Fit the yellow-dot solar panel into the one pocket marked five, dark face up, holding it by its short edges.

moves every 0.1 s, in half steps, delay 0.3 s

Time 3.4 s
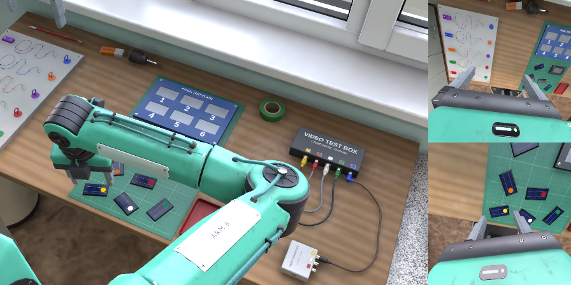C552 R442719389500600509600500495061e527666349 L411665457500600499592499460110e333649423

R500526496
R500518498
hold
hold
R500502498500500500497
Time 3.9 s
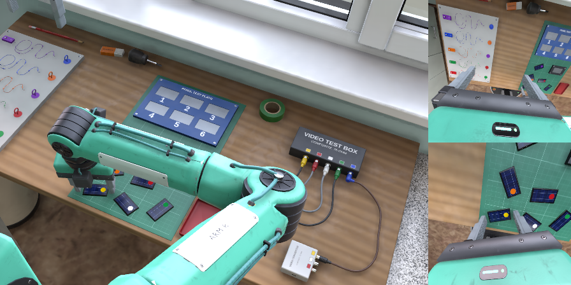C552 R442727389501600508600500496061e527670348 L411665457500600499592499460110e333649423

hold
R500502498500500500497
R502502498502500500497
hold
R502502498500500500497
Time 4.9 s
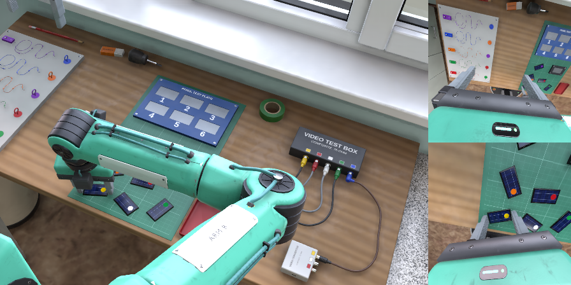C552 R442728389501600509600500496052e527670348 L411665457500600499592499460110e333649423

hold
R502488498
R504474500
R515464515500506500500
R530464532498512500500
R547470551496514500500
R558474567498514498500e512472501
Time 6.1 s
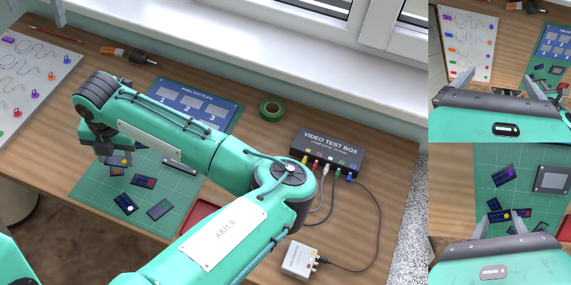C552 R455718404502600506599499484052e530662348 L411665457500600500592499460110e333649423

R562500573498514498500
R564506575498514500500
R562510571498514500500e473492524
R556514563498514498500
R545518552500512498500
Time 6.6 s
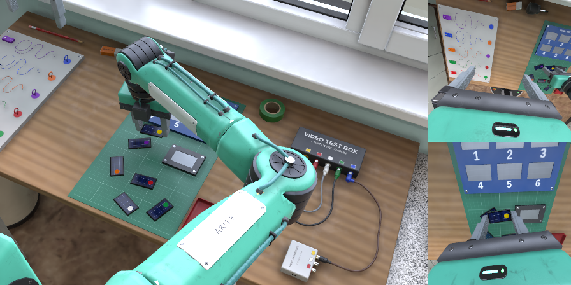C552 R474717427504600501596497471052e527659352 L411665457500600500592499460110e333649423

R530522534500510500500
R517520519500508500500
R506512506
hold
hold
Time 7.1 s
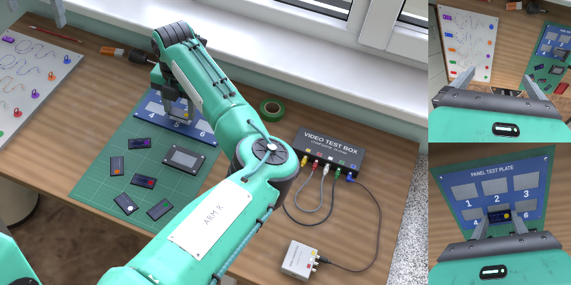C552 R486722440503600499592496461052e522658356 L411665457500600500592499460110e333649423

hold
R500502494
R498508492500500498500
R498510494
R498508498
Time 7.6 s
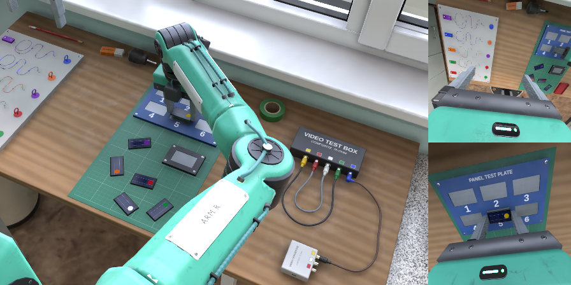C552 R486724441504600499591496460052e521659356 L411665457500600500592499460110e333649423

R498502502
R498500504500500502500
R498500504502500506500
R500502500504500508500
hold
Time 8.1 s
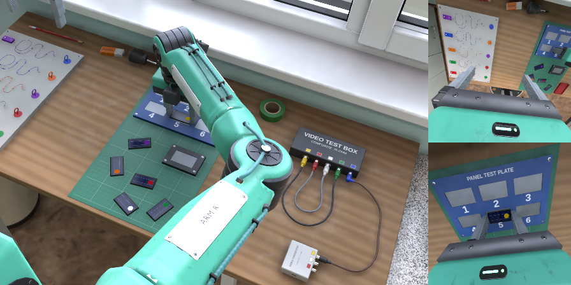C552 R486726441504600498591495460052e520660357 L411665457500600500592499460110e333649423

R502500498
hold
hold
hold
R500500498500500502509
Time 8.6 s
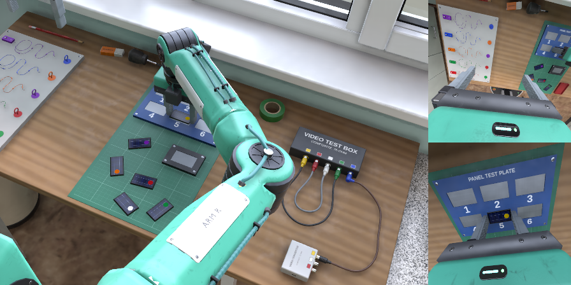C552 R486726441501600500592499460052e521661355 L411665457500600500592499460110e333649423

hold
hold
hold
R500498498
R500486498
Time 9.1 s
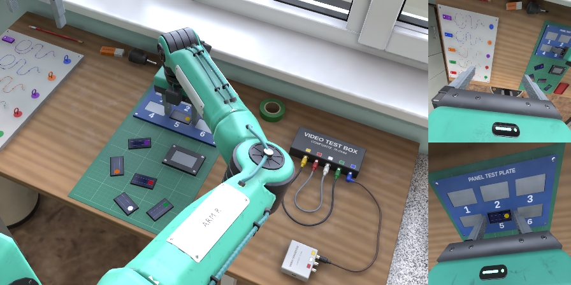C552 R486726441500600500592500460061e521661355 L411665457500600499592499460110e333649423

R500470498502500500540
R500446494502500500540
R497426488500500500540e512464501
R495416480500500500527e516458501
R491418474e516462499
R491434474
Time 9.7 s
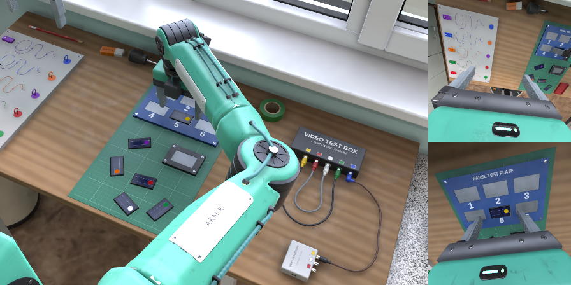C552 R485716441500600500592500460101e523656355 L411665457500600499592499460110e333649423

R493454478
R495478486
hold
hold
hold
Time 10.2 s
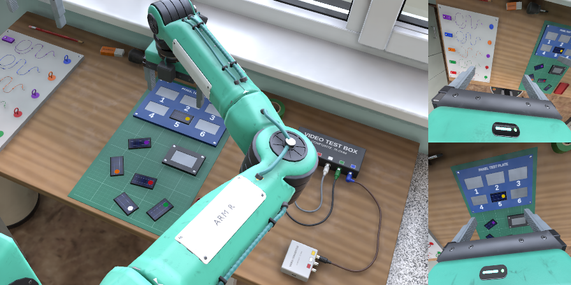C552 R483701436500600501592500460109e528650353 L411665457500600499592499460110e333649423

hold
hold
hold
hold
hold
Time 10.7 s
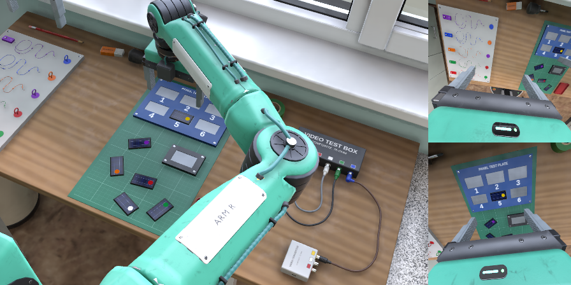C552 R483701436500600500592500460109e528650354 L411665457500600499592499460110e333649423

hold
hold
hold
hold
hold
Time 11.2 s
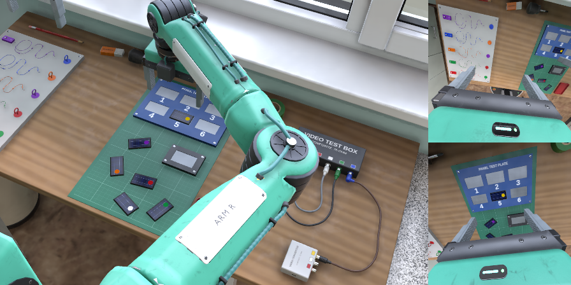C552 R483701436500600500592500460109e528650354 L411665457500600499592499460110e333649423

done
